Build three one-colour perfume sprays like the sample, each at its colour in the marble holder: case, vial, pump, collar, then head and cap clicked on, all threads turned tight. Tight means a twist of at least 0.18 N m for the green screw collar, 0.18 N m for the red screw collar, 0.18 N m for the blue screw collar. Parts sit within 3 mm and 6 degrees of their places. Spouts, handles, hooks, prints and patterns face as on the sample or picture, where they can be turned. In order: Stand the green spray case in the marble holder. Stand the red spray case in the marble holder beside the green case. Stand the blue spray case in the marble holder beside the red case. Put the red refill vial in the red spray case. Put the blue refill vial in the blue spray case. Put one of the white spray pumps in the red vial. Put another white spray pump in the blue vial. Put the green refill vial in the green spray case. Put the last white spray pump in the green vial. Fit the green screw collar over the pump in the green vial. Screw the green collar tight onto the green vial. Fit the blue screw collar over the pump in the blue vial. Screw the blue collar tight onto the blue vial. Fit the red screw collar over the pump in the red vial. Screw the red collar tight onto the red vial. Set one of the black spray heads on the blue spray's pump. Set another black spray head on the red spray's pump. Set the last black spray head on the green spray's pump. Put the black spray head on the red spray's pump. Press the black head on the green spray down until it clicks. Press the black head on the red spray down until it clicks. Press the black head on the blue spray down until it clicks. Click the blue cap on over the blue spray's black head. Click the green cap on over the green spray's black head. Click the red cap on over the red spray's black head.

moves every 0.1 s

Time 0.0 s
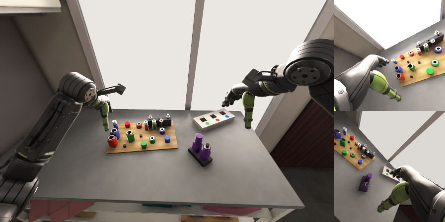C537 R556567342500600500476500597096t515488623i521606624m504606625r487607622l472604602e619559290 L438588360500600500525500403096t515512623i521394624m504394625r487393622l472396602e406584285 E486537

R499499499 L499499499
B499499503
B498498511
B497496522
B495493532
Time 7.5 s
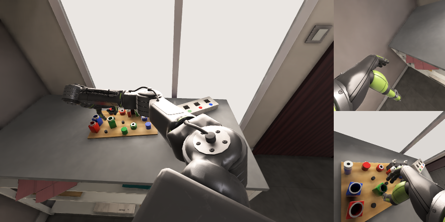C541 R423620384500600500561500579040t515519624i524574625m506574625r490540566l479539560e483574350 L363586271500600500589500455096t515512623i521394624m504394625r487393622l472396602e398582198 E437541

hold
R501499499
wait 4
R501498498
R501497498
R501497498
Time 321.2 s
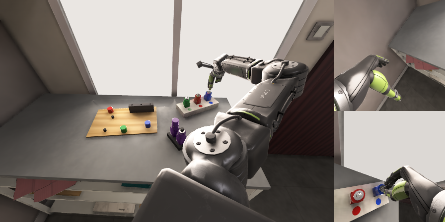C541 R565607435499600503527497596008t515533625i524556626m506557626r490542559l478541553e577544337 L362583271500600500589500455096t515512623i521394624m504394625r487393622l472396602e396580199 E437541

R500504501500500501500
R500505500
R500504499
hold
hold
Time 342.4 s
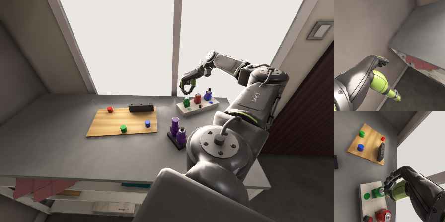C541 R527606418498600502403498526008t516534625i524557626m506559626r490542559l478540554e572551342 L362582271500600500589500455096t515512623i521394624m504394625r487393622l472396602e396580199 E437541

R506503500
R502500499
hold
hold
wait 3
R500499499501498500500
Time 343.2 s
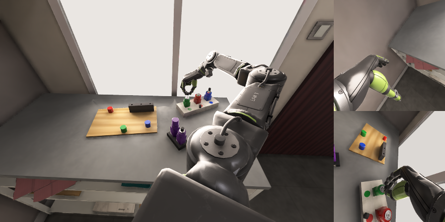C541 R529606419499600502403498524008t516534625i524557626m506559626r490542560l479540554e571551343 L362582271500600500589500455096t515512623i521394624m504394625r487393622l472396602e396580199 E437541

R500499499502497500500
R500499498
R501499498501498501500
R501500498501497501500
R501500498501497500500
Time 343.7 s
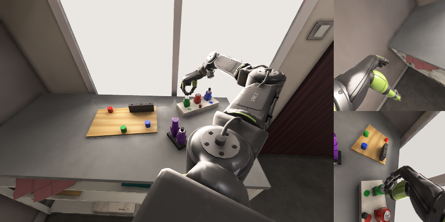C541 R529607419498600504402497520008t516534625i524557626m506559626r490542560l479540554e571552343 L362582271500600500589500455096t515512623i521394624m504394625r487393622l472396602e396580199 E437541

R501499499501497500500
R500499499501498500500
R500499498501498500500t499505498m500497498l500500501
R501499498501497500500
R501500499501498500500
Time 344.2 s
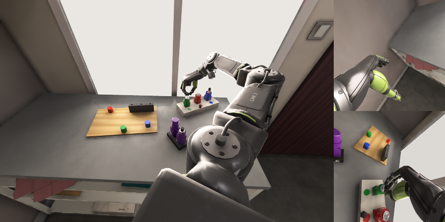C541 R529607419498600506401497515008t515534624i524556626m506558625r490542560l478540555e571552343 L362582271500600500589500455096t515512623i521394624m504394625r487393622l472396602e396580199 E437541

R500502499501499500500
R500503498
R500504498
hold
hold
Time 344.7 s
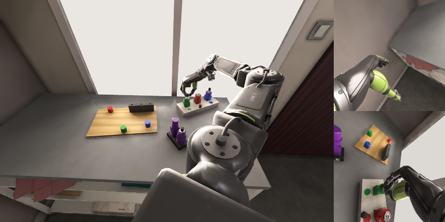C541 R529609419498600506401497514008t515534624i524556625m506558625r490542560l478540555e571552343 L362582271500600500589500455096t515512623i521394624m504394625r487393622l472396602e396580199 E437541

hold
Rt501506499
Rl500500499
hold
hold
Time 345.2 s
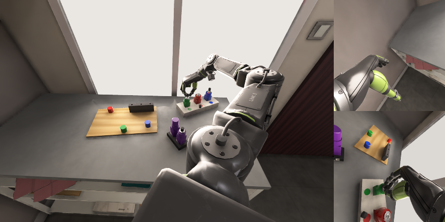C541 R529609419498600507401497514008t515534624i524556625m506558625r490542560l478540554e571552343 L362582271500600500589500455096t515512623i521394624m504394625r487393622l472396602e396580199 E437541

Rt500505499m500498500
Rt500502500i500499500m500499500
R500499499500501500500t500499500i500501500m500501500
Rt500497500i500503500m500503500
R501499498500501500500t500495500i500506500m500505500
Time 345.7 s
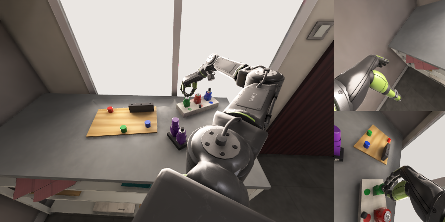C541 R529609419498600506401497515012t515532625i524558626m506560625r490542560l478540554e571552343 L362582271500600500589500455096t515512623i521394624m504394625r487393622l472396602e396580199 E437541

R501498498t500486499i501517499m500515499r500500502l500500502
R500491499501501500500t500489500i500514500m500511500l500500503
R500485499500501500500t500493500i500509500
R500482497499503500500i499502500r500500502
R500483496498505500500l500500502
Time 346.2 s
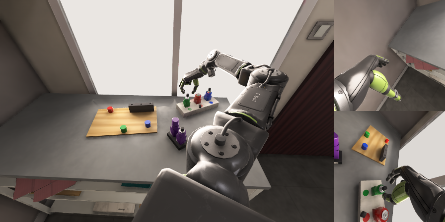C541 R529604418498600506402497519036t515521625i524572625m506572625r490542563l478540557e572551342 L362582271500600500589500455096t515512623i521394624m504394625r487393622l472396602e396580199 E437541

R501487495497507499500r500500502
R501491494496508499500
R501494495497507499500r500499501l501499501
R501496496498505499500r500499501e502501499
Re501503499
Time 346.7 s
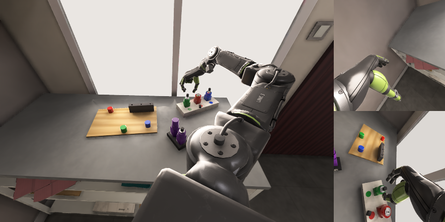C541 R529601416500600500405500530036t515521625i524572625m506572625r490541565l479539559e574551340 L362582271500600500589500455096t515512623i521394624m504394625r487393622l472396602e396580199 E437541

Rr500499501
R500499499500500500500r500499501
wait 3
Rt501499500i500502501
Rt500492501i498510502m500492496
Rt500481501i495522501m499475477
Rt500472499i495528498m500474462
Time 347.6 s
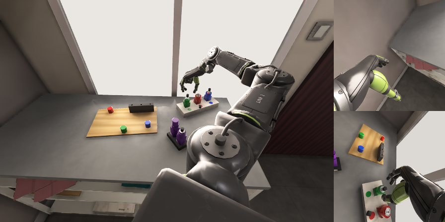C541 R529601416500600500405500530043t515514626i522583627m506562619r490540566l479539559e574551340 L362583271500600500589500455096t515512623i521394624m504394625r487393622l472396602e396580199 E437541

Rt501474497i494523496m500483460
Ri497513497m501495472
Rt500493498i497505499m501498486
Rm500499494
hold
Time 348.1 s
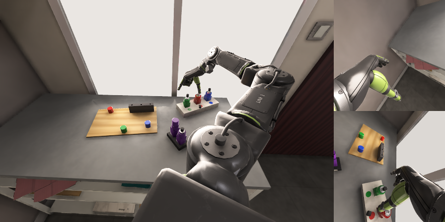C541 R529601416500600500405500530072t515488623i516606624m506544576r490540566l479539559e574551340 L362583271500600500589500455096t515512623i521394624m504394625r487393622l472396602e396580199 E437541

hold
hold
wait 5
R501496498500504500500t500516501i499489501
R502494498500509500500t500517501i499488501
R503496498500514500500t500516501i500487501
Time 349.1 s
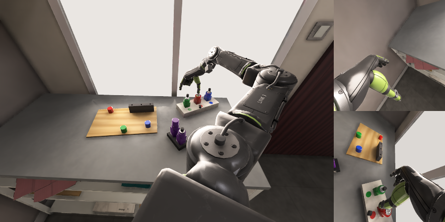C541 R530600416500600500407500537054t515500624i515595626m506544575r490540566l479539559e576550339 L362583271500600500589500455096t515512623i521394624m504394625r487393622l472396602e396580199 E437541

R503500498500519500500t500514500i500489500
R503502498501522501500t500515500i500488500
R503502497501522501500t500515500i500489500
R504501497500522500500t500511500i500489500
R503501498500523500500t500509500i500488500
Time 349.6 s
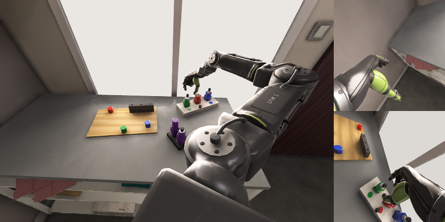C541 R532602416500600500428500570026t515520624i515579626m506544575r490540566l479539559e581545332 L362583271500600500589500455096t515512623i521394624m504394625r487393622l472396602e396580199 E437541

R503502498500523500500t500499500i500494500
R503502498500523500500t501503499i501494499m500500498r500500499l500500499
R504501498500523500500t500502500i500495500m500500499r500500501l500500501
R504502498500523500500t500503500m500500501
R504502498500523500500t500502500m500500501r500500501l500500501
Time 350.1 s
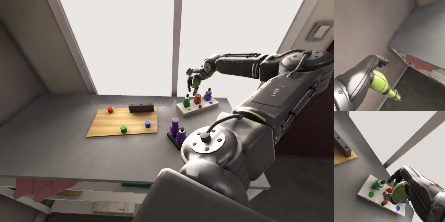C541 R534603416501600500465500594016t515525624i515569626m506543574r490540566l479539560e580534330 L362583271500600500589500455096t515512623i521394624m504394625r487393622l472396602e396580199 E437541

R503501498501523501500t500503500i500496499m501500500r500500499l500500499
R503502498501523501500t500501501i500499500m500501500r500500499l501500500
R503502499500523500500t500502500i500496499m500500499l501500499
R504502499499523500500t500499500i500501500m500500501r500500501l501500500
R504501498500523500500
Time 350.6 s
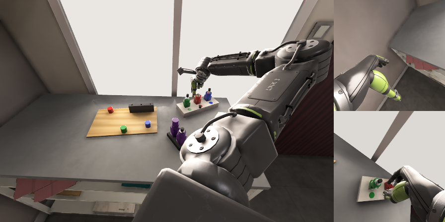C541 R536605415500600500508500600012t515527624i515565625m506544574r490540566l479539559e577530332 L362583271500600500589500455096t515512623i521394624m504394625r487393622l472396602e396580199 E437541

R504501498500523500500t500499500m500500501
R503502498500523500500e494508510
R504502499500523500500
R504502499501523500500
R504502498501523500500
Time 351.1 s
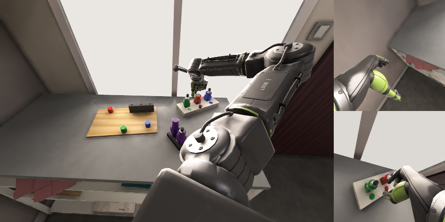C541 R538607415500600500550500587014t515526624i515567625m506544575r490540566l479539559e574533337 L362583271500600500589500455096t515512623i521394624m504394625r487393622l472396602e396580199 E437541

R504502498502523500500
R505502497505522502500
R506503496508521503500
R507504495512519504500
R507505495515517505500
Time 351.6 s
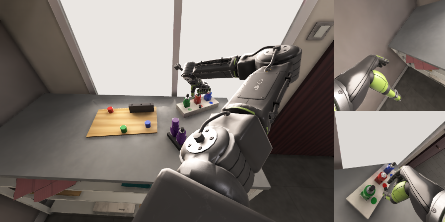C541 R540609414497599513580494559014t515526624i515567625m506544575r490540566l479539559e571535340 L362583271500600500589500455096t515512623i521394624m504394625r487393622l472396602e396580199 E437541

R507505495516516506500
R506505495517516506500
R507505495517516505500
R506505495516516505500
R506505495515517505500
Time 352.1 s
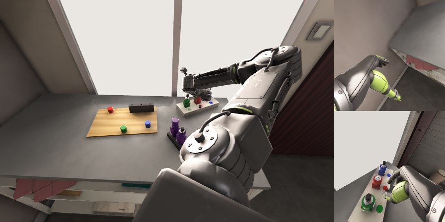C541 R544612414496591542594489533014t515526624i515567625m506544575r490540566l479539559e572536340 L362583271500600500589500455096t515512623i521394624m504394625r487393622l472396602e396580199 E437541

R505505496514517505500
R505504497511514504500e499511504
R504502498507509503500e503515501
R503501498506507503500e508522497
R503501498506508502500e508530497
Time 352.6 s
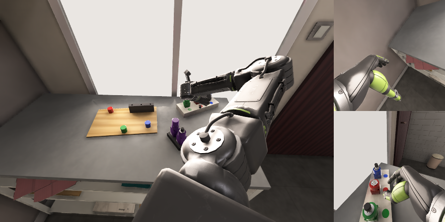C541 R547614413502580560599492507014t515526624i515567625m506544575r490540566l479539559e573544341 L362583271500600500589500455096t515512623i521394624m504394625r487393622l472396602e396580199 E437541

R502501498505507502500e508533496
R501502498505507502500e506534495 Le500499502
R501503498506508503500e503537495
R501503499506508503500e501535495
R501506498505508503500e499533495
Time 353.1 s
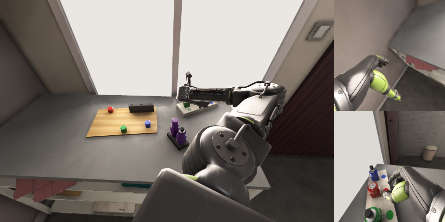C541 R548616413509573567599497490014t515526624i515567625m506544575r490540566l479539559e575563339 L362583271500600500589500455096t515512623i521394624m504394625r487393622l472396602e396580199 E437541

R501511498504506502500e497529496
R500513499503503501500e497524496
R500507499
R500501499
hold
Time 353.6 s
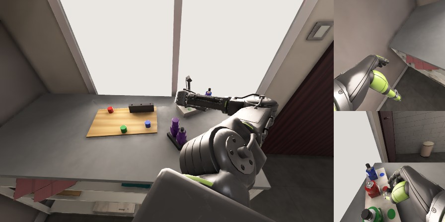C541 R548621413512571570599500484014t515526624i515567625m506544575r490540566l479539559e574573337 L362583271500600500589500455096t515512623i521394624m504394625r487393622l472396602e396580199 E437541

hold
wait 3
R502505499498501501500
R503511500497501501500
R501513500498501500500e497506501
R500511499e497509500
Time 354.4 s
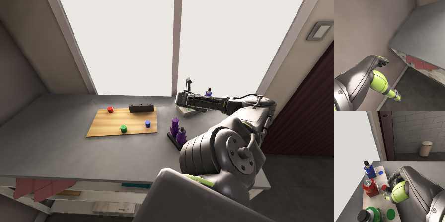C541 R549626413512573567598500483014t515526624i515567625m506544575r490540566l479539559e573574338 L362583271500600500589500455096t515512623i521394624m504394625r487393622l472396602e396580199 E437541

R500506498
hold
hold
hold
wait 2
R501500499
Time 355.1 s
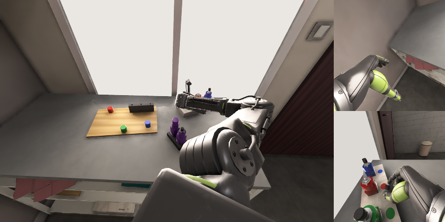C541 R549627413512573567598500482014t515526624i515567625m506544575r490540566l479539559e573575338 L362582271500600500589500455096t515512623i521394624m504394625r487393622l472396602e396580199 E437541

R501501499
R500500499
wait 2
R500499499
hold
R500500499
R500501499
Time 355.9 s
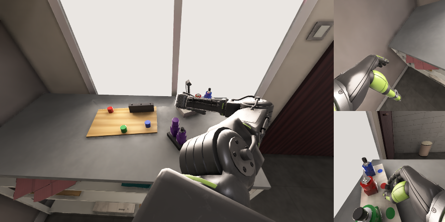C541 R549628413512573567598500482014t515526624i515567625m506544575r490540566l479539559e572575338 L362582271500600500589500455096t515512623i521394624m504394625r487393622l472396602e396580199 E437541

hold
Rt499500500
hold
Rt498500500
hold
R501499499
R501498499t498500500
Rt498500500
Rt498500500
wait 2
Rt499505500i500496500
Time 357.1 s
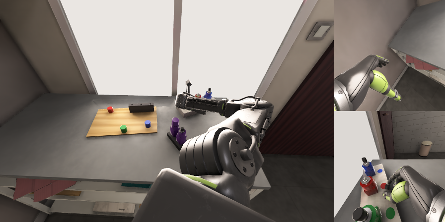C541 R549628413512573567598500482014t515526624i515567625m506544575r490540566l479539559e573575338 L362582271500600500589500455096t515512623i521394624m504394625r487393622l472396602e396580199 E437541

Rt500505500
Rt500505500i500496500
Rt500505500i500496500
Rt499505500i500496500
Rt499505500i500496500
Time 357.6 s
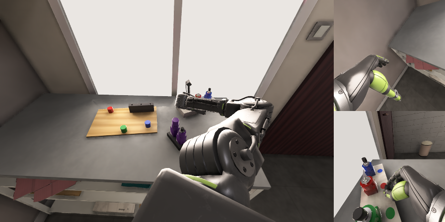C541 R549628413512573567598500482005t516533625i515561625m506544575r490540566l479539559e573575338 L362582271500600500589500455096t515512623i521394624m504394625r487393622l472396602e396580199 E437541

Rt499505500i500495500
Rt499503499i500497499m500500499r500500499
Rt500507497i501493497m500500497r500500498l500500498
Rt500508497r500500497
Rt500505498i501497499m500500497r500500497l500500497
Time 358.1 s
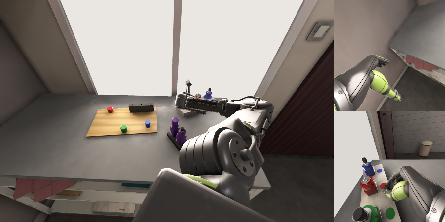C541 R549628413512573567598500482003t516534624i516559625m507544572r490540565l479539558e573575338 L362582271500600500589500455096t515512623i521394624m504394625r487393622l472396602e396580199 E437541

Rt500504499m500500497r500500497
Rm500500497l500500498
Ri500497499m500500497r500501498l500501498
hold
R500496499
R500493499
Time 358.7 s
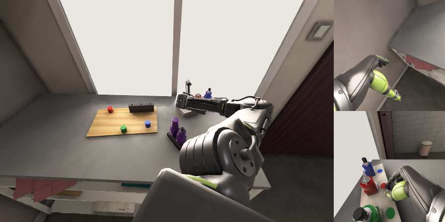C541 R549628413512573567598500482003t516534624i516560625m507544568r491541561l479540555e573575338 L362582271500600500589500455096t515512623i521394624m504394625r487393622l472396602e396580199 E437541

R501489499
R501486499
R501486499
R500487499
R500490499
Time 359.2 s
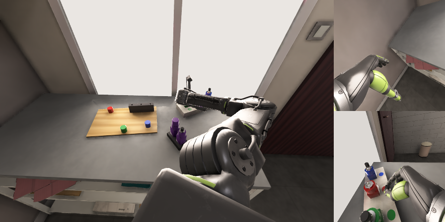C541 R549622413512573567598500482003t516534624i516560625m507544568r491541561l479540555e574574337 L362582271500600500589500455096t515512623i521394624m504394625r487393622l472396602e396580199 E437541

hold
hold
hold
R500498499
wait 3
R502493498498498499500
